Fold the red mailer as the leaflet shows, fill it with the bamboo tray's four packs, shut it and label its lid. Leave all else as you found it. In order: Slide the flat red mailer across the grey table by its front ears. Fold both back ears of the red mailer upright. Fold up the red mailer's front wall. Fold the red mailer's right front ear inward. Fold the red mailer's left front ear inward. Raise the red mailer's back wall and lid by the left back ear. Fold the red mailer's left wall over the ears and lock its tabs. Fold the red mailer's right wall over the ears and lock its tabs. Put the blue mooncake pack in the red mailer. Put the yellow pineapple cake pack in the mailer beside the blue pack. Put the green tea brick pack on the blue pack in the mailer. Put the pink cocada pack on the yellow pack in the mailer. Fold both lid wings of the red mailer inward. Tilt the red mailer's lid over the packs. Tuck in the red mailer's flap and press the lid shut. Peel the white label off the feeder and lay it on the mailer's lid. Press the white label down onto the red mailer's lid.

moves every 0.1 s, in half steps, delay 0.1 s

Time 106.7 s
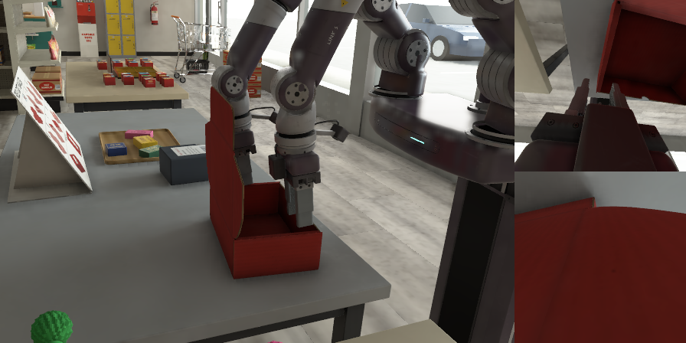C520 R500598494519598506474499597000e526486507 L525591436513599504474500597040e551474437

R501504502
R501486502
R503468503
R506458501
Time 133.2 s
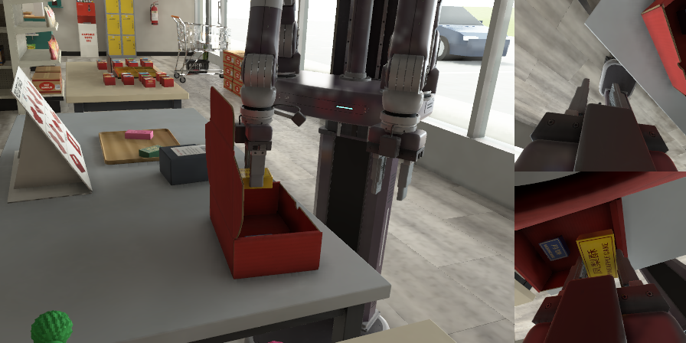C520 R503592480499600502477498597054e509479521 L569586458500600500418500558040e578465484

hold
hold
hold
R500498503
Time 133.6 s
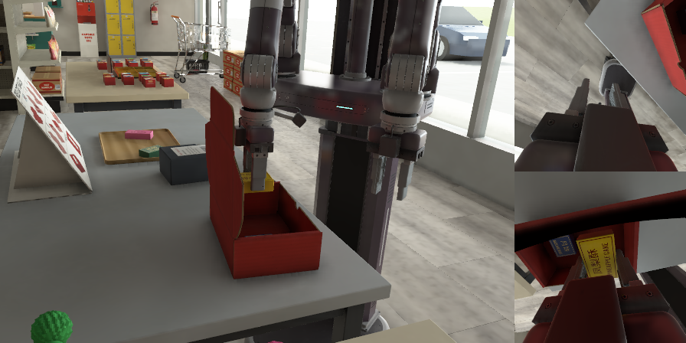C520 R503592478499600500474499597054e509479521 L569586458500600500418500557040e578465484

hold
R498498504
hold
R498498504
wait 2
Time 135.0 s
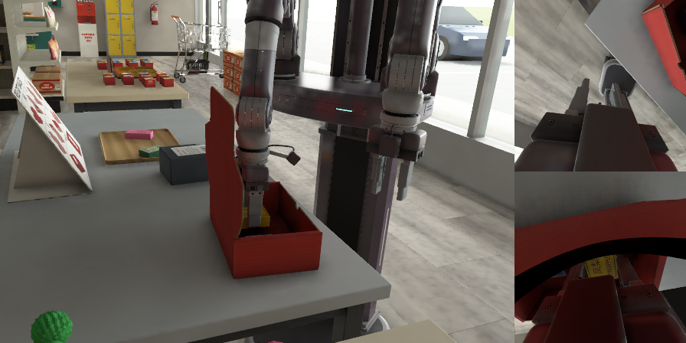C520 R502614478500600500475500597054e507495514 L569586458500600500418500558040e579465485

R500512503
hold
hold
R501502504500500500509
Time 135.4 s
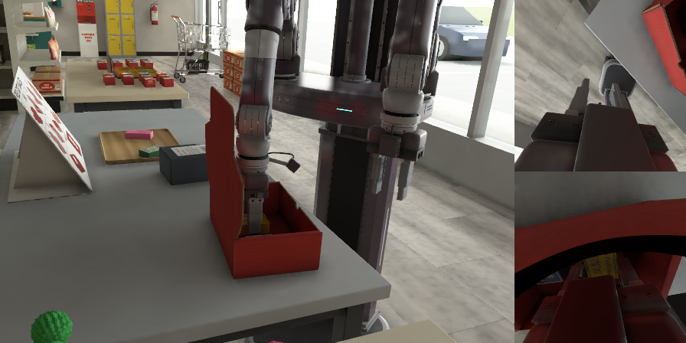C520 R502617478500600500475500597054e507498513 L570586458500600500418500557040e579465485

hold
R500496503
R500472503
R500444503
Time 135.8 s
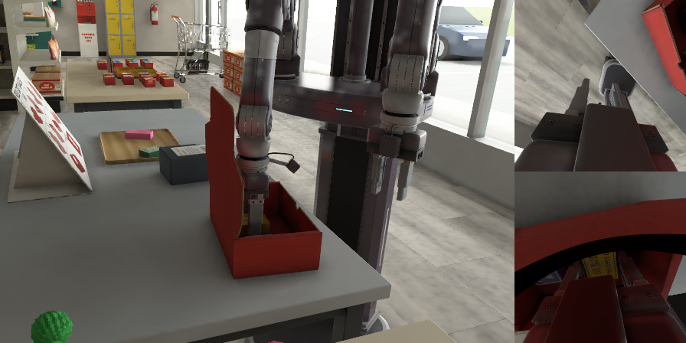C520 R502615478500600500475500597063e507497513 L569586458500600500418500558040e579465485

R500410503
R500390510500498500500
R501402543506492498500
R500432583511484495500
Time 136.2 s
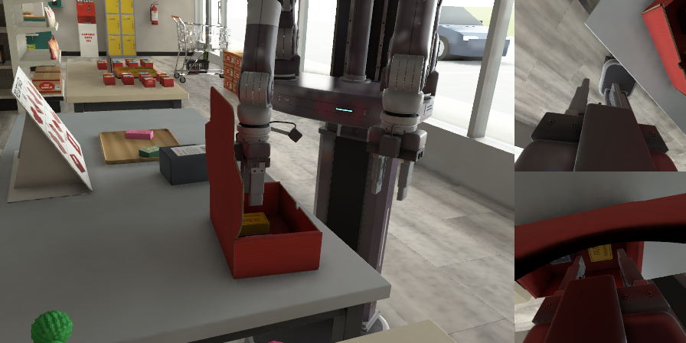C520 R502596481501600501473500596063e508481521 L570586458500600500418500558040e579465485

R499466613515478494500
R497488627517476493500
R489498633518474494500
R476498632518474494500
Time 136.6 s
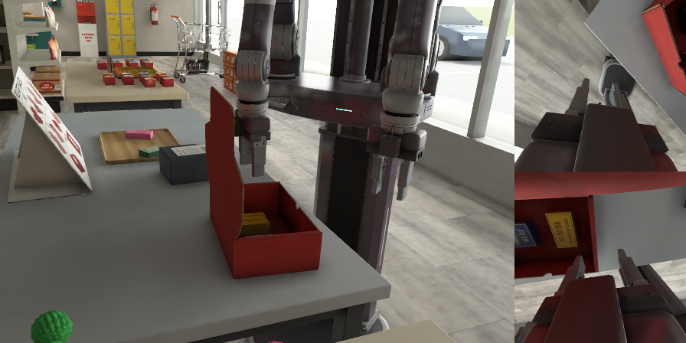C520 R501591506504599511457492590063e506472531 L569586458500600500418500558040e579465485

R456500624514478495500
R437500616508480497500
R419500599504482499500
R402500587500486500500
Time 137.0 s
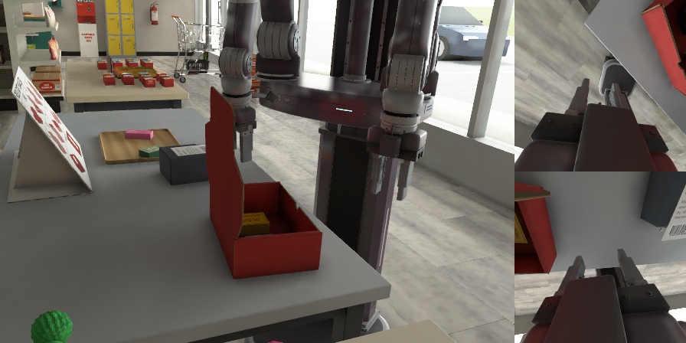C520 R489591529505598517443489582063e496468540 L569586458500600500418500558040e578465485

R393500574498488501500
R388500567497490502500
R385500567496490505500
R387500568496490505500
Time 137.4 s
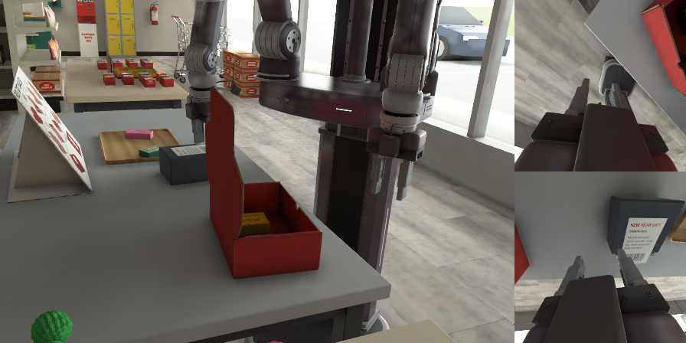C520 R467591543504599514437492577063e481468551 L569586458500600500418500557040e579465485

R390500573495490503500
R397502580495490503500
R403506588495490503500
R411508595495488503500
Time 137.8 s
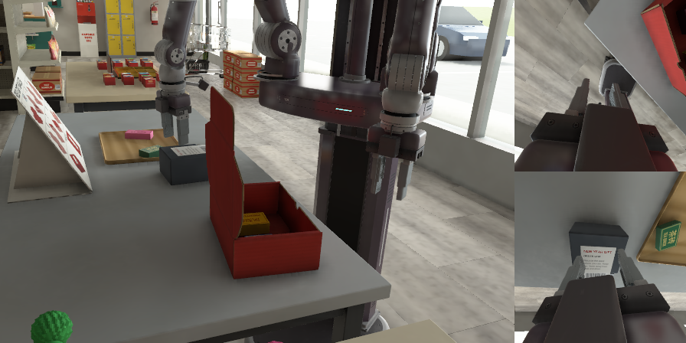C520 R445592559503600509432496573063e469470564 L569586458500600500418500558040e579465485

R425512605493488505500
R437514611493488505500
R446516617494488502500
R453516617494488502500
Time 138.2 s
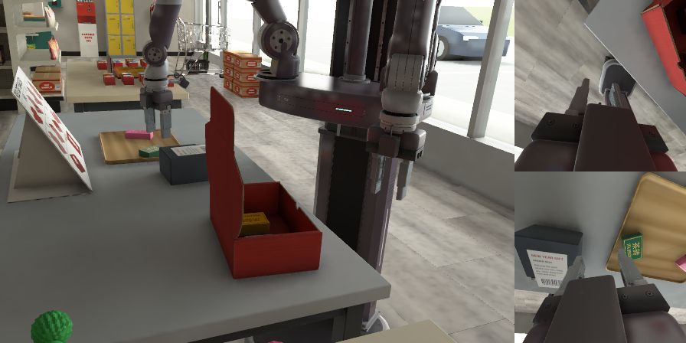C520 R431596581502600503426500567063e460475581 L569586458500600500418500558040e579465485

R465514599495490503500
R477510571497494502500
R488504538
R496500515501498502500
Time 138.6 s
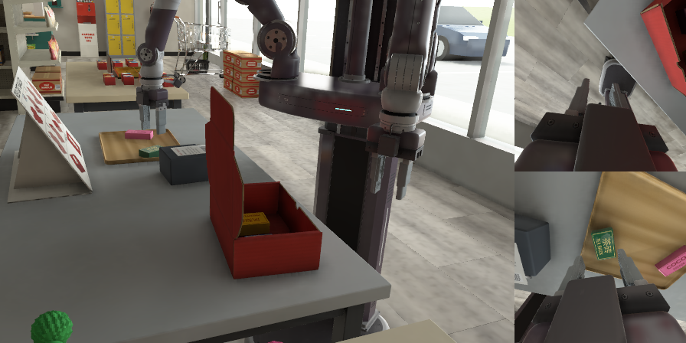C520 R425598596501600499423502563063e457478592 L569586459501600500418500557040e578465485

hold
hold
hold
hold
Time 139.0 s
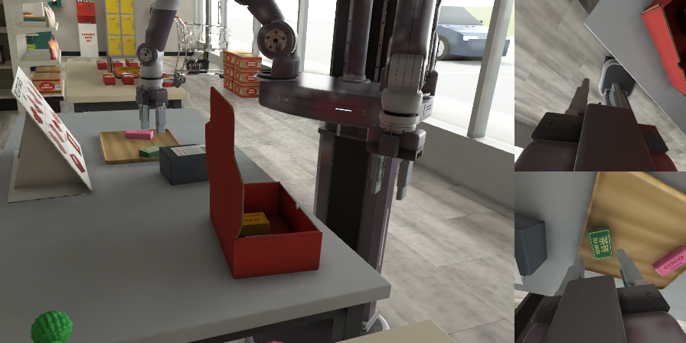C520 R425598596501600499422501563063e457478592 L569586458501600500418500558040e578465485

R504498499
hold
R503496498
hold
hold
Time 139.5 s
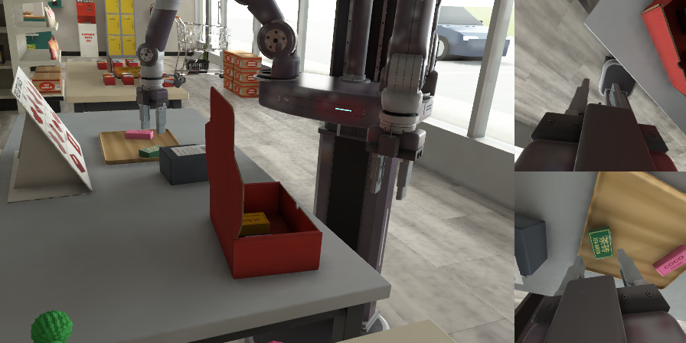C520 R425598596500600499422501563063e457478592 L569586458501600500418500558040e578465485

hold
R505534511501500502495
R508566519
R507570517
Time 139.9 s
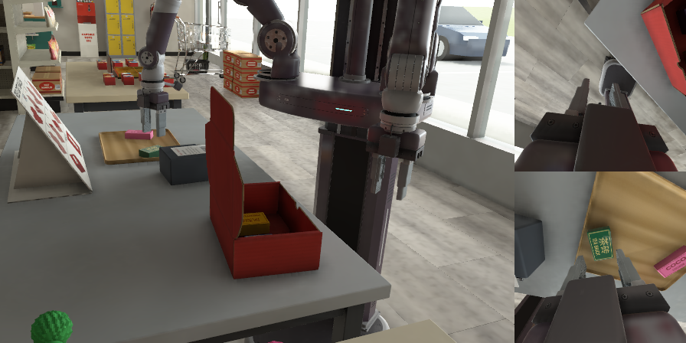C520 R426603597500600500422500563058e456480592 L569586458501600500418500558040e578465485

R505558511
R503546505
R503538500
R504522499
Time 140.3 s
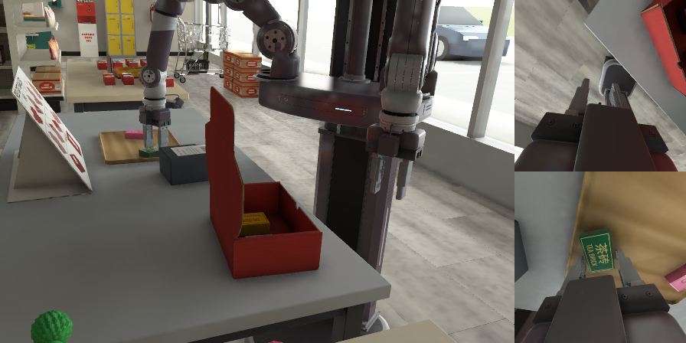C520 R427616599500600500422500563058e450492595 L569586458501600500418500557040e578465485

hold
hold
hold
hold
R501498502500500500497
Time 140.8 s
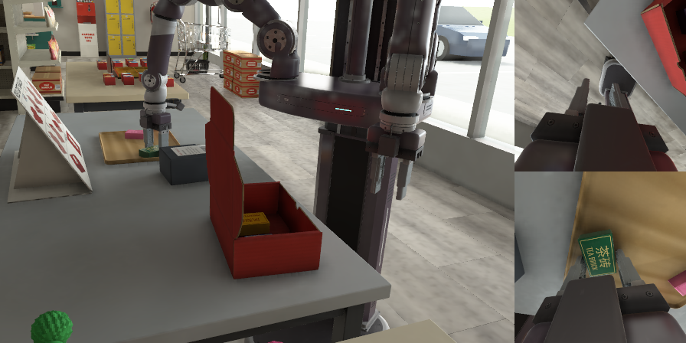C520 R427617599500600500422500563058e450493595 L569586458501600500418500557040e578465485

hold
R503498500500500500497
R502498499500500500497
R502498499500500500497
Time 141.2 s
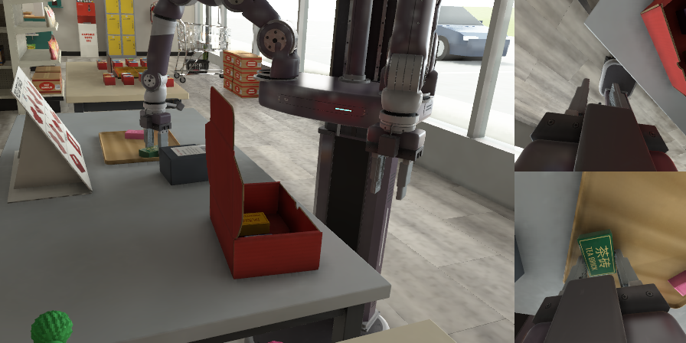C520 R427617599500600500422500563052e450493595 L569586458501600500418500558040e578465485

R503498500500500500497
R503496500500500500497
hold
R503492500501500502497
R503472500
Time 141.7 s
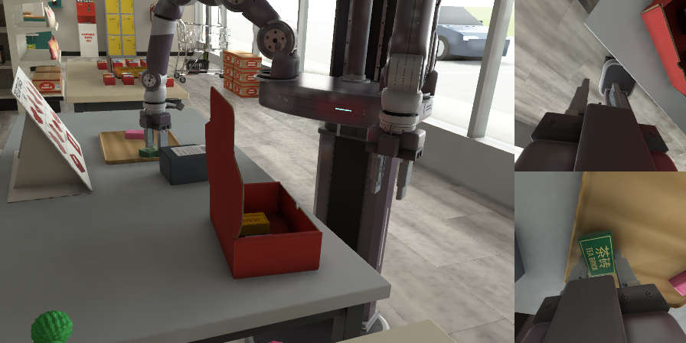C520 R427616599500600500422500563050e450493595 L569586458501600500418500558040e578465485

R502442499
R506406491500502500500
R511390475
R522410438502506499500
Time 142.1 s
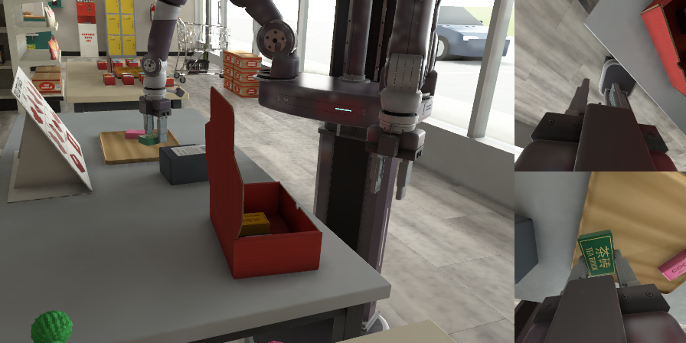C520 R427600597499600501423499564050e457479592 L569586458501600500418501558040e578465485

R532444404506510498500
R542472382508512497500
R548486378506512498500
R560494381504512499500
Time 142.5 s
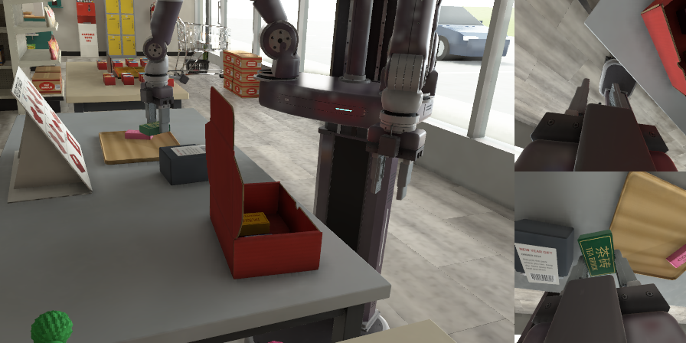C520 R435592574500600506428496569050e464471575 L569586458501600500418501557040e578465485

R572494387503514498500
R586496397505512497500
R597496404505512497500
R605498413503510498500
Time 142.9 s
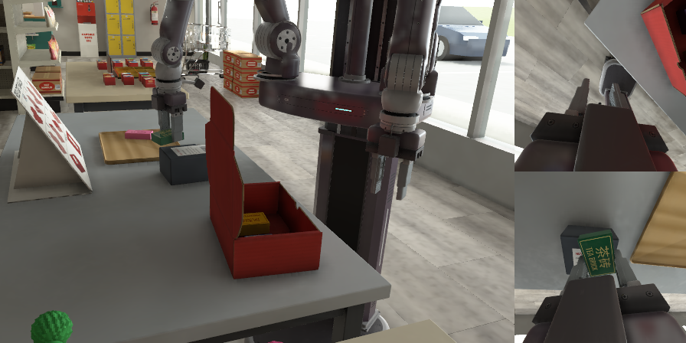C520 R452591553502599512434492575050e474469559 L569586458501600500418501558040e578465485

R610500420503510498500
R614500426503510498500
R616500428502510496500
R614500426502512496500
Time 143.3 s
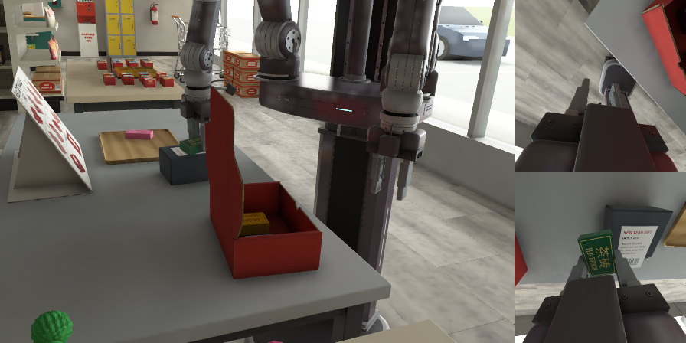C520 R474591536503599515440489579050e487468546 L569586458501600500418500557040e578465485

R610500420502512496500
R597500409500512497500
R586500397496514498500
R569502387494516499500
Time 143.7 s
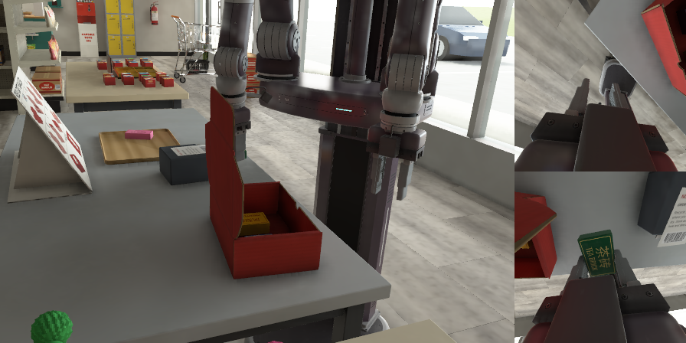C520 R494591518504599517447488584050e501470535 L569586458501600500418500557040e578465485

R554500379491516501500
R542500372490518503500
R532500369488518501500
R527500368488518501500
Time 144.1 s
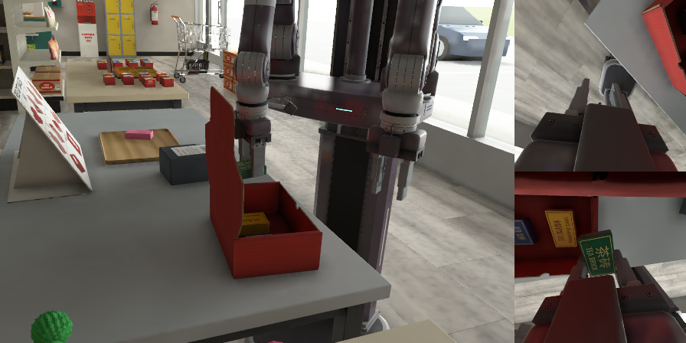C520 R503591495503599512457491590050e507475527 L569586458501600500418500558040e578465485

R526500367488518504500
R526500367488518504500
R525500372488516504500
R521500395488514504500
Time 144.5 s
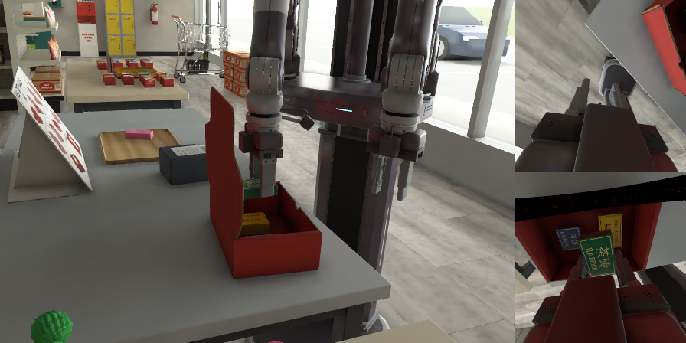C520 R509592464501600504470496595050e512489514 L569586458501600500418500558040e579465485

R516500425492510503500
R508500460494506502500
hold
R500498500
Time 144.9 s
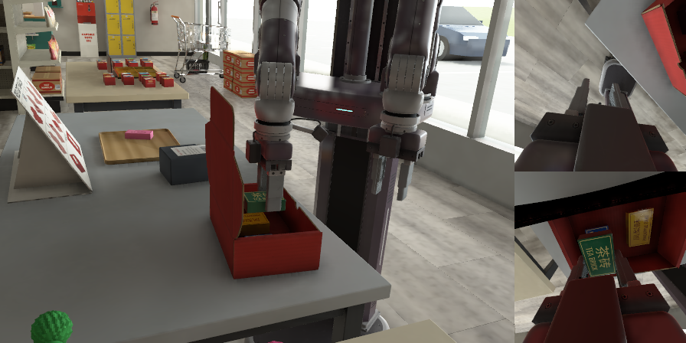C520 R511592453500600501475499597050e514495510 L569586458500600500418500558040e579465485

hold
hold
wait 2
R498498504
hold
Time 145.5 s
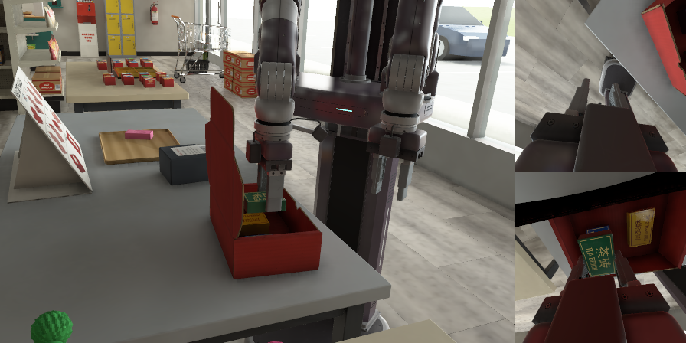C520 R511592453500600500475500597050e513495510 L569586458500600500418500557040e579465485

hold
hold
R501532502
R501566502499500498500
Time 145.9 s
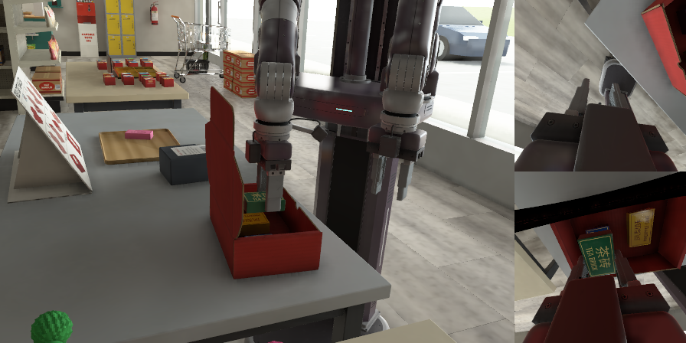C520 R511595453500600500475500597050e513497510 L569586458500600500418500558040e579465485

R501576502
R501564502
R501546502
R500528503
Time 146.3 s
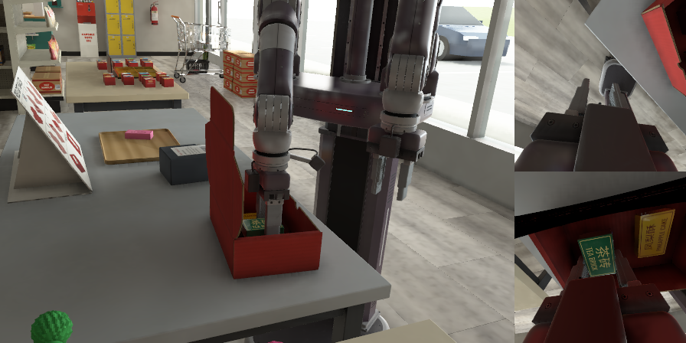C520 R511609453500600500475500597050e513507507 L569586458500600500418500558040e579465485

R500512503
hold
hold
hold
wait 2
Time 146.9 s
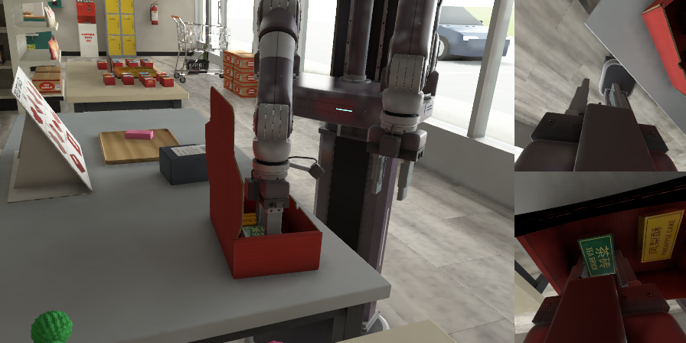C520 R511611453500600500475500597050e513508507 L569586458500600500418500558040e579465485

R501496504
hold
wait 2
R500498503500498500509
hold
